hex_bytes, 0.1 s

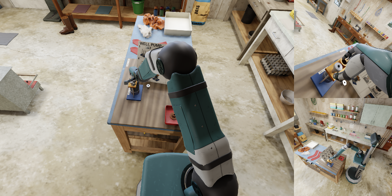R -95 708 620, -16 98 12, -27 -16 95, 37, tips 15 11 124, 15 83 126, 6 43 74. Base. Head 6 56. Camera 925, 0 83 56, 100 0 0

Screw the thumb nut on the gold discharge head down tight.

7FC7F77FF8227DD7C59B3800800800800800800800800800800800800800800
